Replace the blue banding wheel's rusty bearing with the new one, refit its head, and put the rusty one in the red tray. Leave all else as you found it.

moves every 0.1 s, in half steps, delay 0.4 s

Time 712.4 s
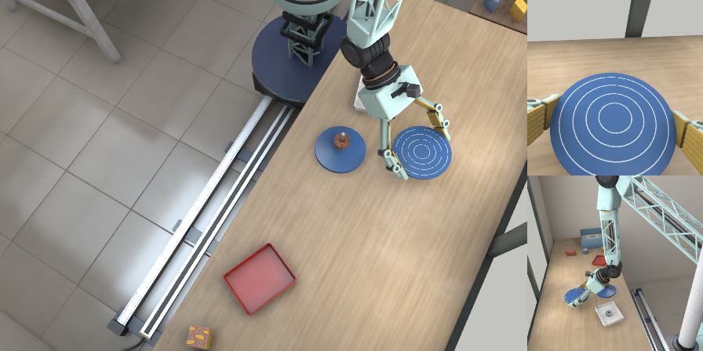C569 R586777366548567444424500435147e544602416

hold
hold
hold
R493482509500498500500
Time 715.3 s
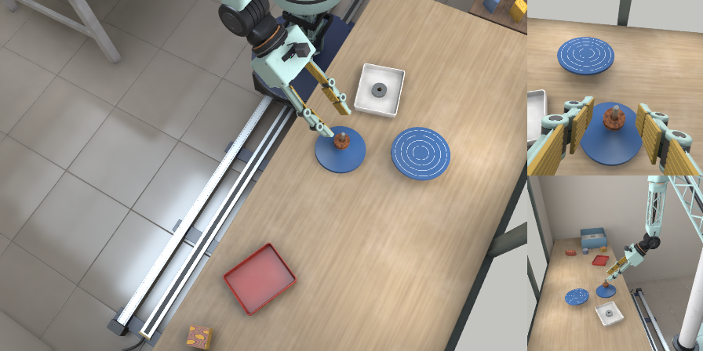C569 R527754383558568455439500421064e482579436

R511530489
R508524493
R504512494
hold
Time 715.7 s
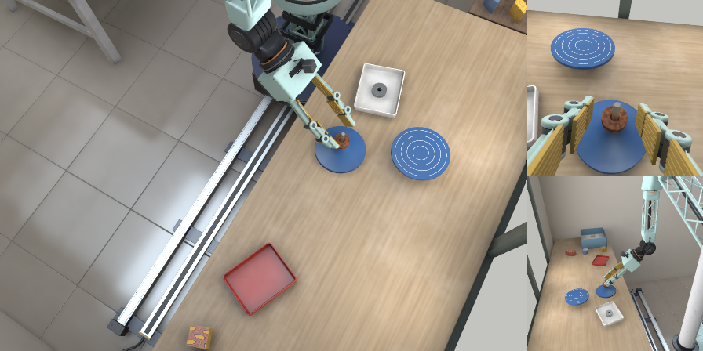C569 R531764380558568455439500421064e484588427

R500500500
R500500500500500500466
hold
R500500500
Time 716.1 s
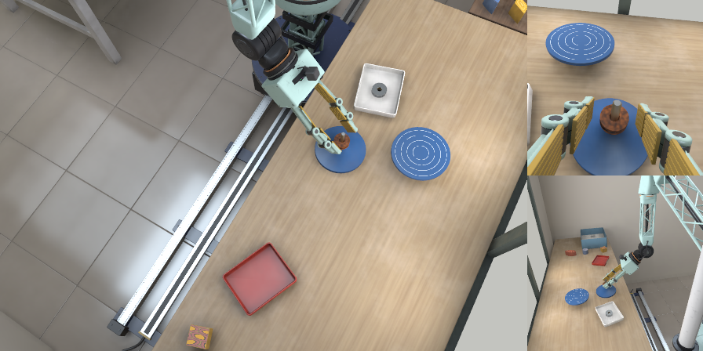C569 R532768378558568455439500421064e485593423

hold
hold
hold
hold
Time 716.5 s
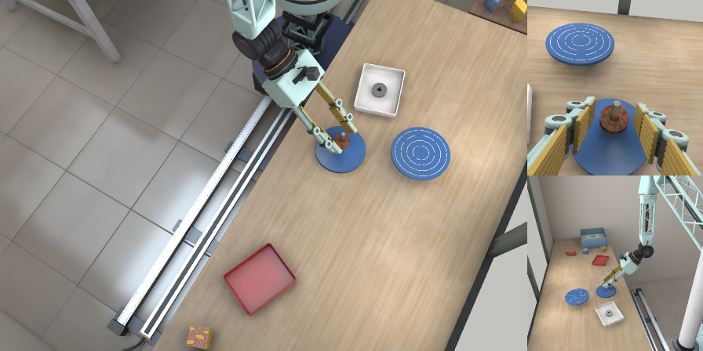C569 R532768378558568455439500421052e485593423

hold
R500490500
R500476500
R501460502
R500448500
R500438500
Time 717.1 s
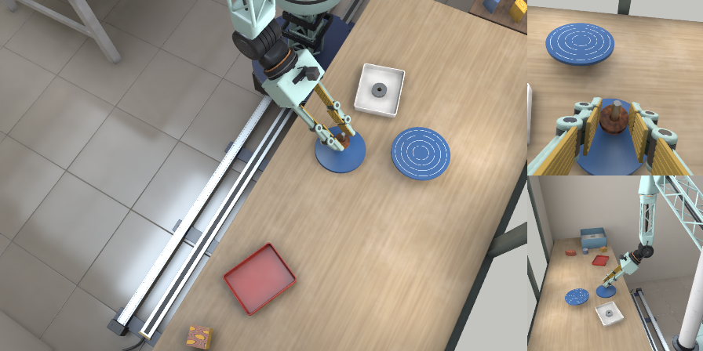C569 R532768378558568455439500421040e485593423

R497434499
R493438488500504500500
R485452472499508498500
R471480447499516498500
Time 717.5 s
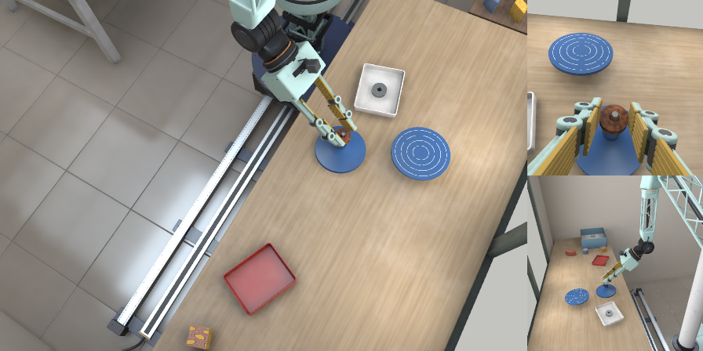C569 R532759378558568454438500421040e486586428

R457506429499522498500
R449528415500528500500
R446540412498532501500
R445550410497532503500
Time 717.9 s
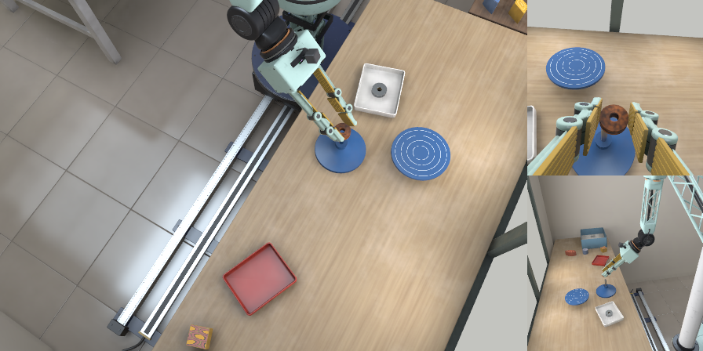C569 R530748375556568453435500424040e489575438

R446554412497532503500
R447554414497532503500
R449556415497532503500
R451556418497530503500
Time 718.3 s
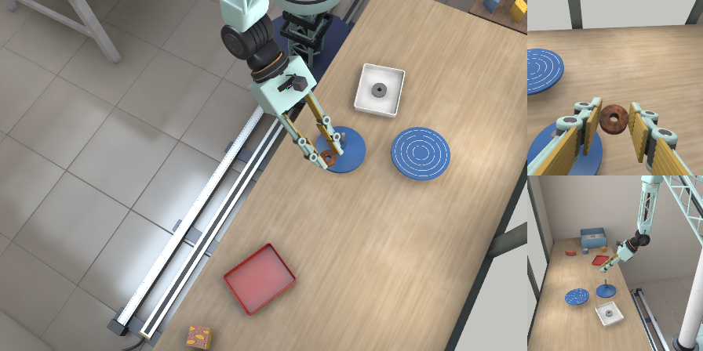C569 R520754358548568444423502436040e486581433

R456554427497528503500
R465546445497520503500
R480536465
R489520483499506503500
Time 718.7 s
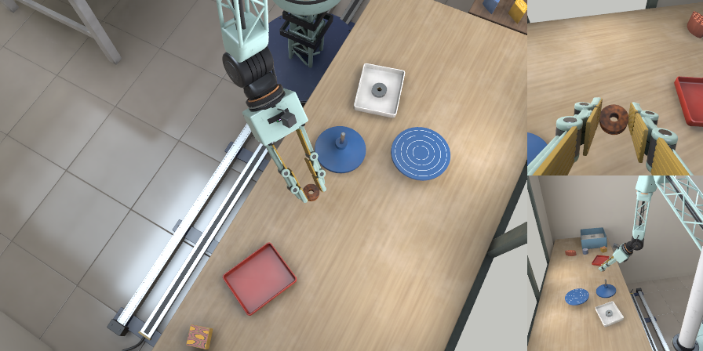C569 R510765340536568436412502452040e485592423

hold
hold
hold
R500516500
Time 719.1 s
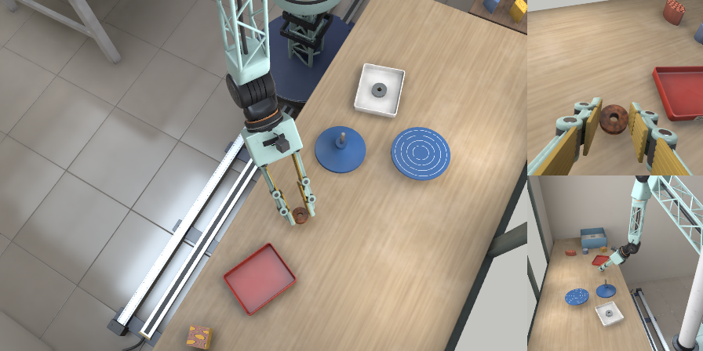C569 R504774330529567432408501461040e485602416

R498530501
R500534500
R501524502498500501524
R500512500
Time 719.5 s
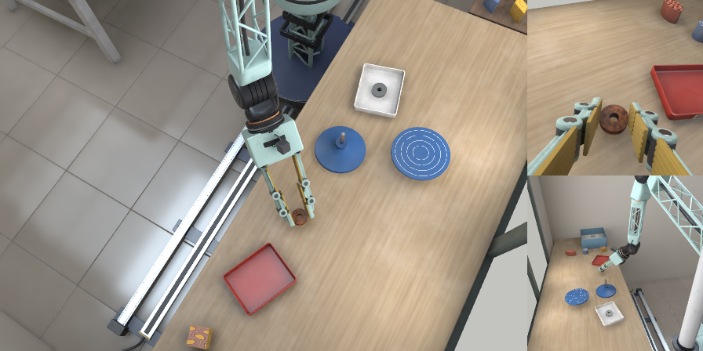C569 R503775330528568432407500462040e486603416

hold
hold
hold
hold
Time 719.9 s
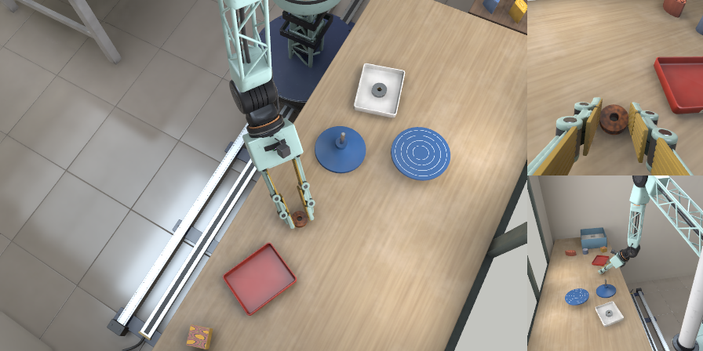C569 R503781330528567432407500462040e485608413

hold
hold
R501478502500498500500
R502452506500496500500
R506420515502490499500
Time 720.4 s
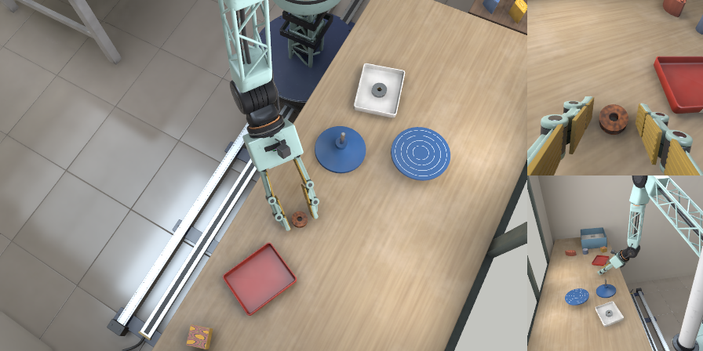C569 R503781330528567432407500462064e485608412

R511408523502486499500
R520406539502482499500
R532414558502478499500
R542432574502474499500
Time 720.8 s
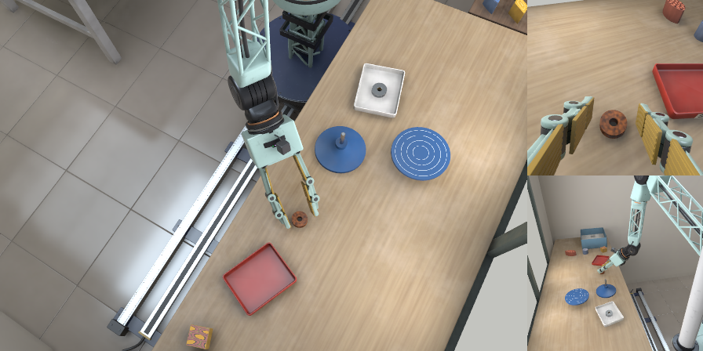C569 R504774331529567432408499461064e486604415

R547450587502470499500
R552470593501468497500
R553482597501468497500
R554492599503470497500
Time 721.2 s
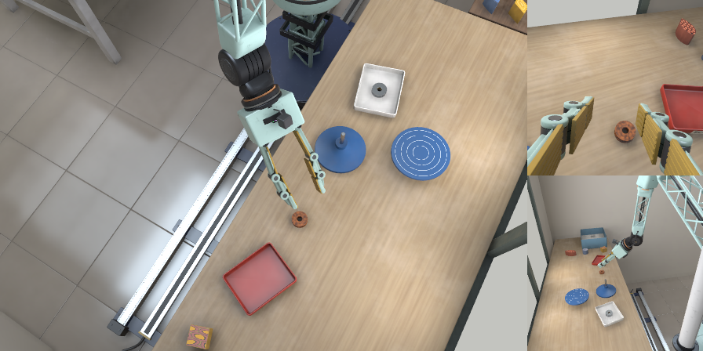C569 R508756340536568436414499450064e486588427

R554496599503472497500
R553500602503472497500
R553500602503472497500
R555498601504472499500
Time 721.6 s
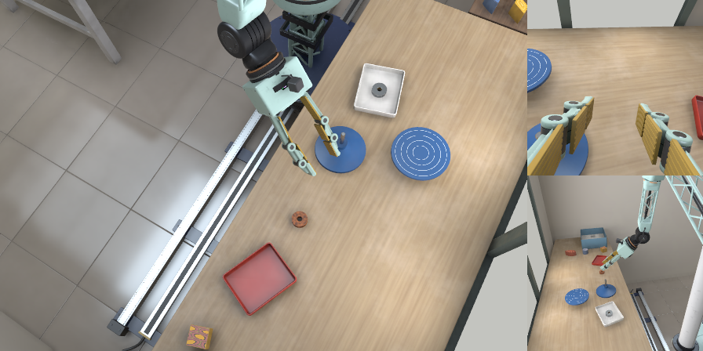C569 R518750359547568444425498434064e486578435

R555498601504472499500
R556500603503472497500
R553502602503470497500
R555504601504470499500
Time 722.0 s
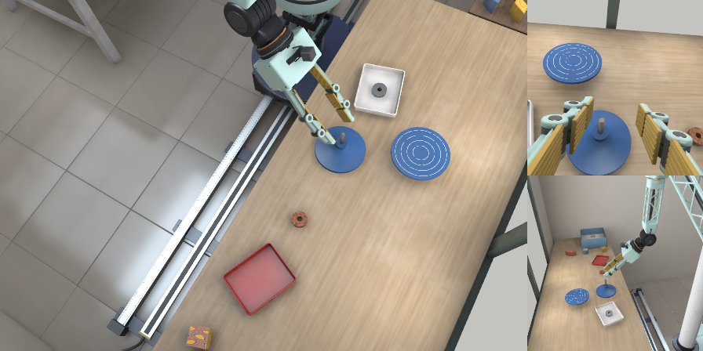C569 R529749379555569453437498423064e487575438

R557508600504468499500
R557520596504466499500
R556534588506464498500
R553552574506466498500
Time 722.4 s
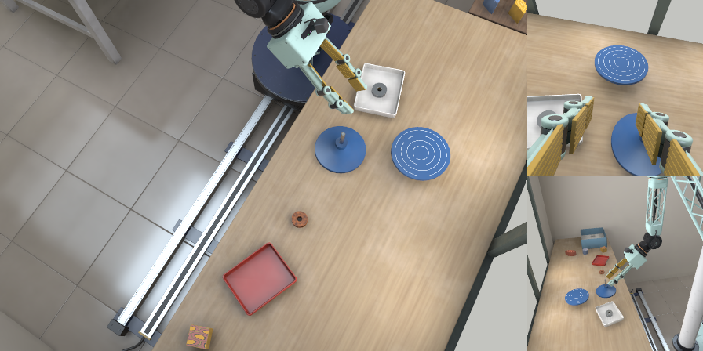C569 R540749400562569463452498413064e489573440

R546564557504470499500
R533562534504478499500
R521548515504486499500
R508526503502492499500
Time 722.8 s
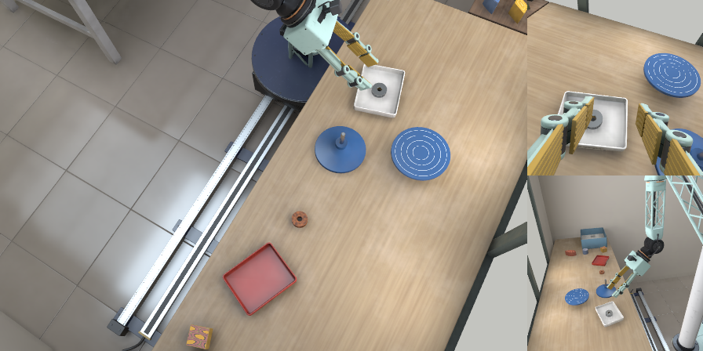C569 R551753418568570478471498404064e492575437

hold
hold
hold
R509524494
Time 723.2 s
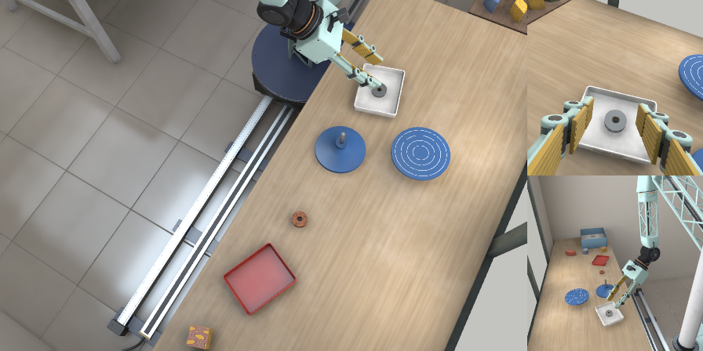C569 R557764424571569488484500401064e495587425

R515546490
R523560487
R520554492
R519544495
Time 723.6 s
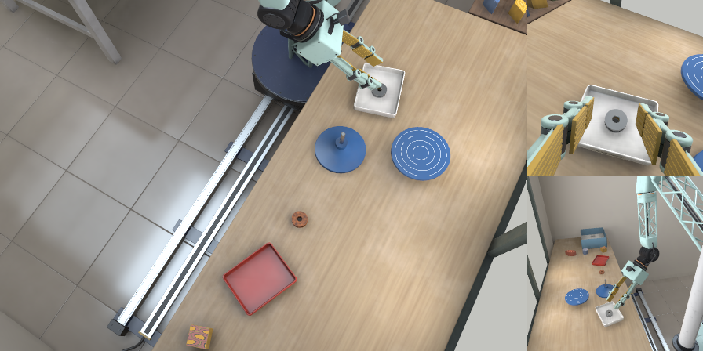C569 R557765424571569489485500401064e495588424

R516534496
R508516499
hold
hold
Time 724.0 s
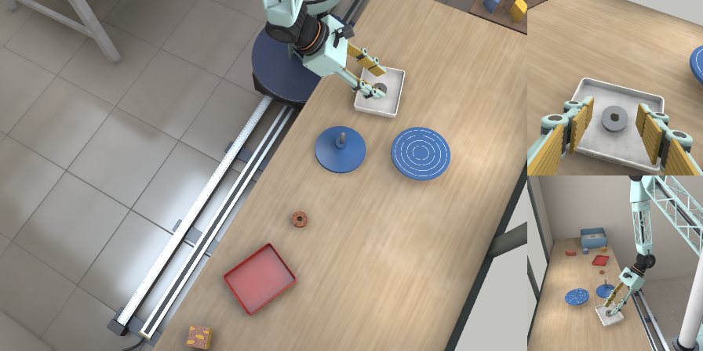C569 R561776422571569490485500401064e498599416

R500500500500500500466
hold
hold
hold
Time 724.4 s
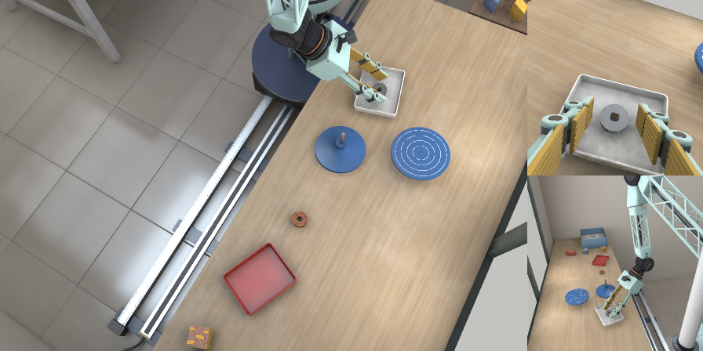C569 R563779422571569489485500401064e500604412

hold
hold
hold
hold
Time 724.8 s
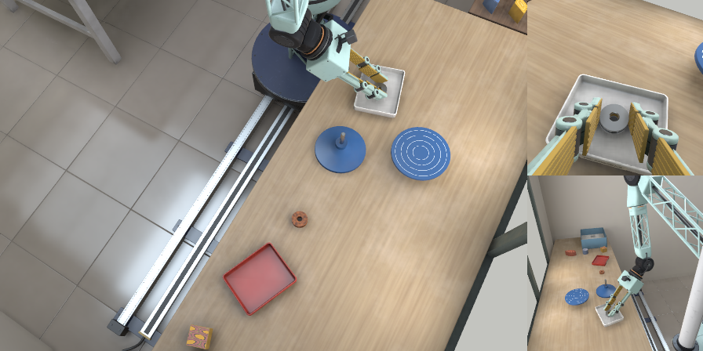C569 R563780422571569489485500401041e500604412

R496478495500502500500
R490454487500506500500
R477434468500510500500
R464430447500516500500
R451434431500522500500
R445440425500526500500
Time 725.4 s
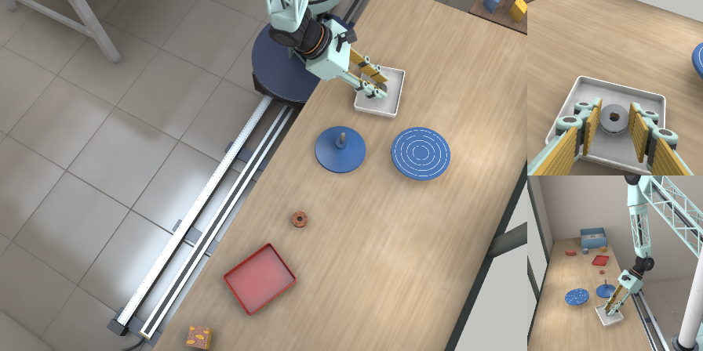C569 R562777421571569488484500401041e500603413

R444448417497528499500
R441454416497528499500
R440458412497530499500
R439462412498532501500
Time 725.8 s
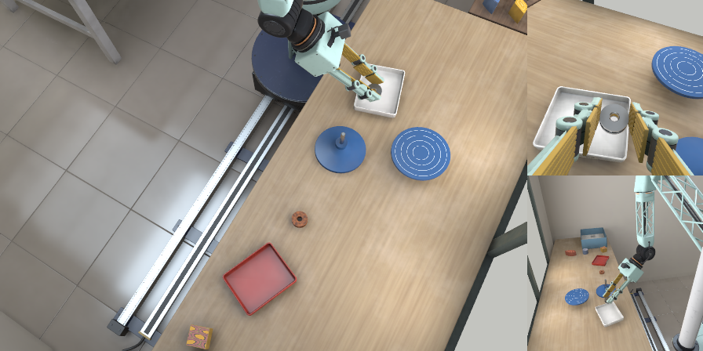C569 R554763410569570480472501404041e497588425

R444470417496530501500
R450482427496528501500
R463498446496522501500
R478512466498514501500
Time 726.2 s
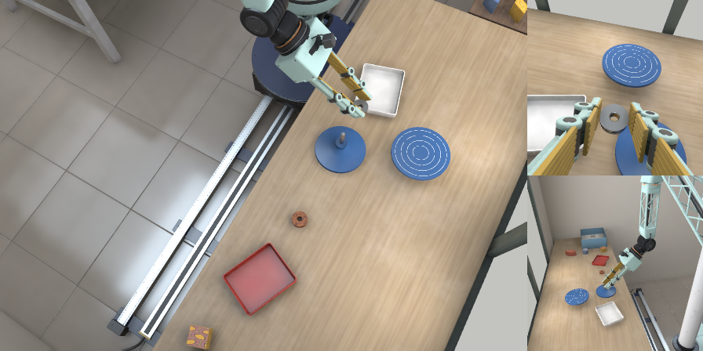C569 R542754393565569468454502411041e491579433

R490514485
R496506495498504501500
hold
hold
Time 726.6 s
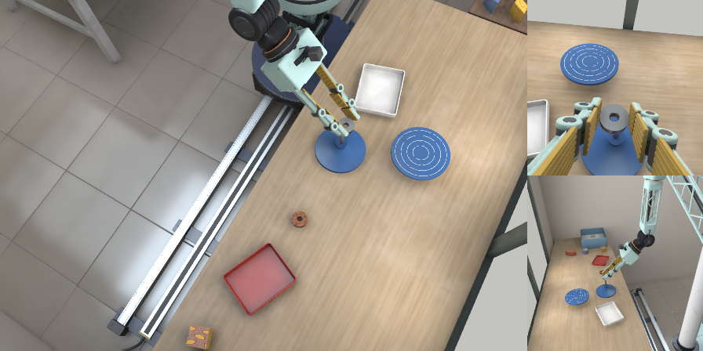C569 R533751380558569458441501420041e489576437

hold
hold
R503510501
R503518501
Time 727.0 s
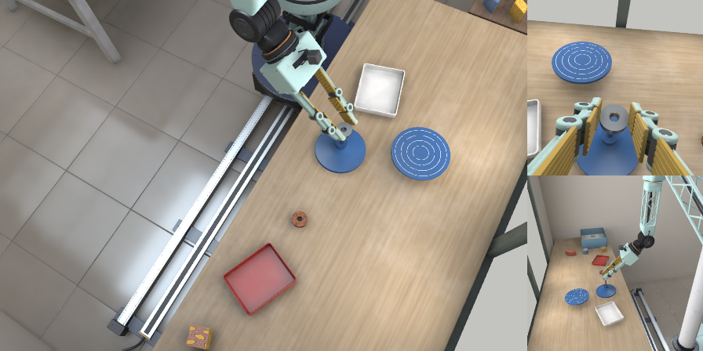C569 R532752378557569455438500421041e489578435

R502524499
R500522500
R500530500
R500540500
R500544500
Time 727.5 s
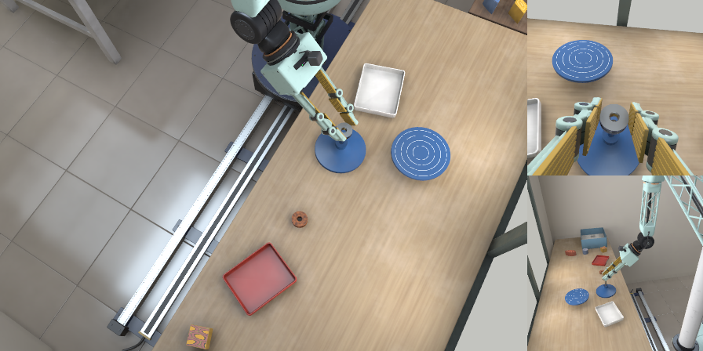C569 R533754379557569456439500421041e489579434

R500542500
R500534500
R500524500501500502523
R500512500
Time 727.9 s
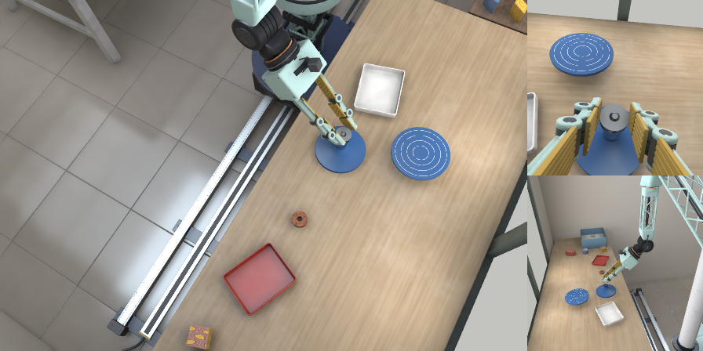C569 R533761378557569456439500421041e487585429

hold
R500502500
hold
hold
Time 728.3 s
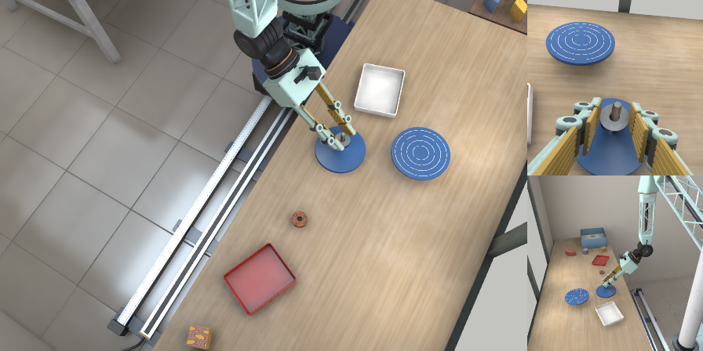C569 R533768378557569456439500421041e486592424

hold
hold
R500480506500502500500
R506462510500504500540
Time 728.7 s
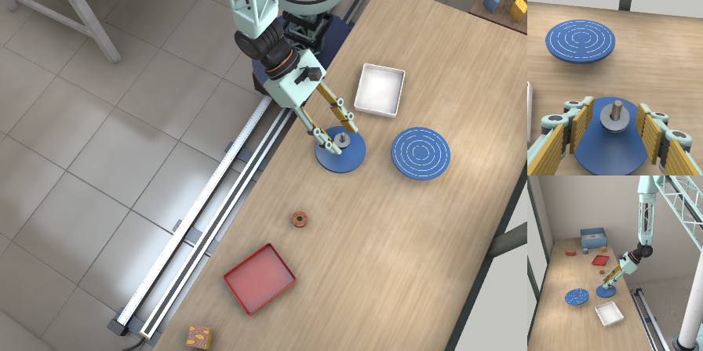C569 R533768378557570456439500421064e486592423

R530448510500506500540
R558452505499506498540
R584460499499508498540
R595470497499510498540
R601482490499510498540
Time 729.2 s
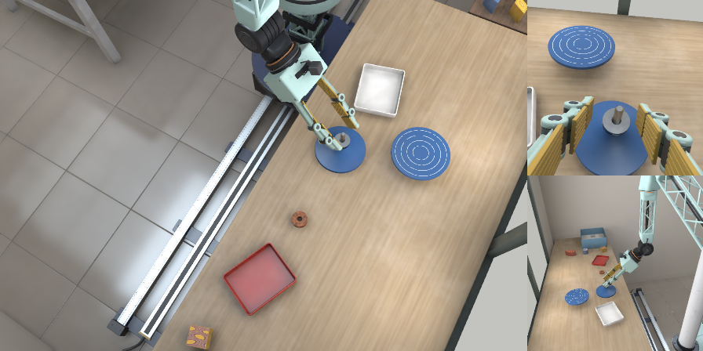C569 R533763380556569455437500422069e487588426

R603490487497510499540
R602496486497512499540
R601504484497512499529
R591518479497510499500
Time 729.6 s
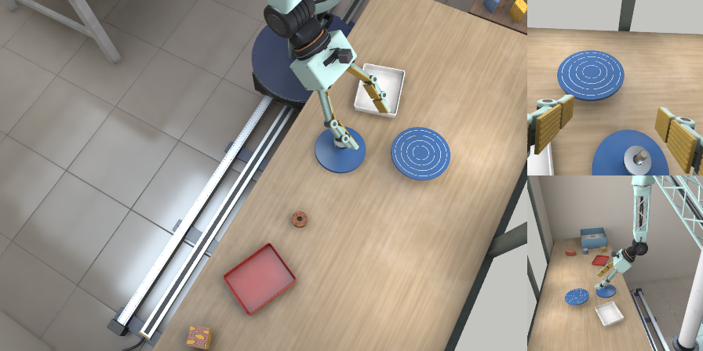C569 R551756379553569451432500426126e503580430

R577530476497508499500
R552536479497506499500
R528532485497504499500
R509518490
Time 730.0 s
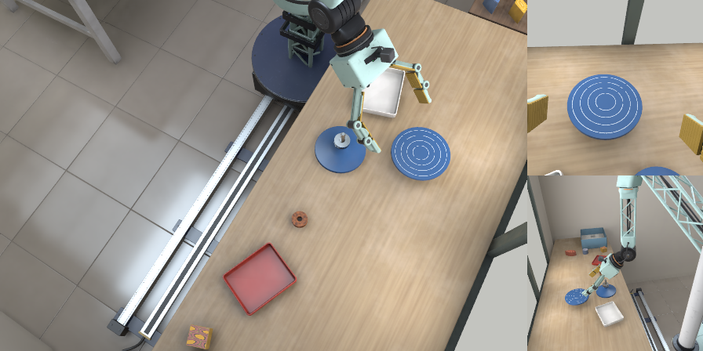C569 R571756376550569447427500432176e526579431

R503508497
R498500501
hold
hold
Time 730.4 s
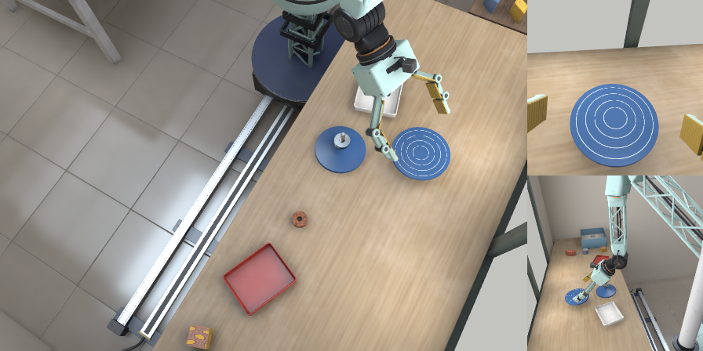C569 R581762372548568444424500435176e539586427

hold
R503516492
R509534486
R513548480
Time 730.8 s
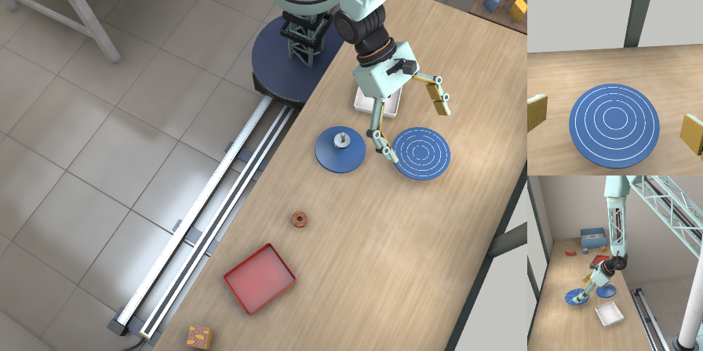C569 R581763372548568444424500435176e539587426

R513550480
R512544482
R511540485
R508530488
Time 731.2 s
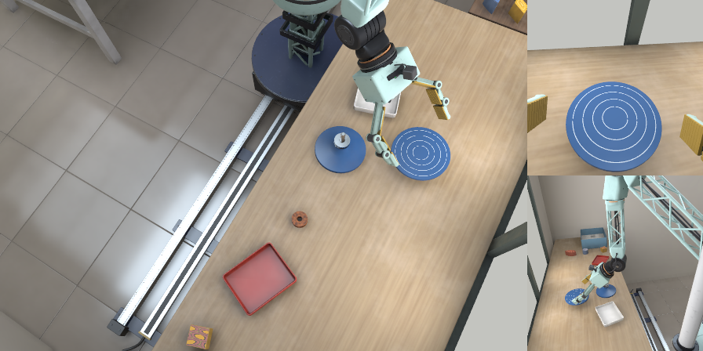C569 R582767370548568444424500435176e540590423

R507524491500502500500
R504514494
hold
hold
